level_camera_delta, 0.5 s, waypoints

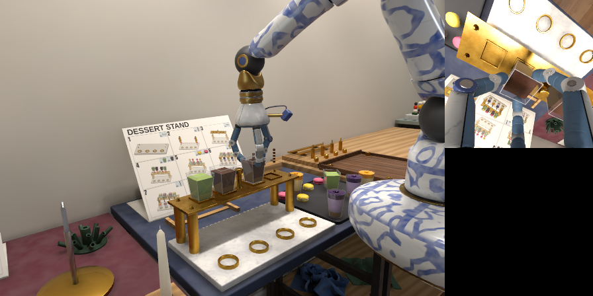R 76 206 781, 2 100 1, -78 3 -62, 46, tips 0 -27 145, 29 15 146, -29 14 146. Base. Camera 399, -1 22 98, 100 4 0

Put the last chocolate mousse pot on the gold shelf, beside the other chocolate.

R500504500500500500504t500497500i502501500m498501500 B500500500
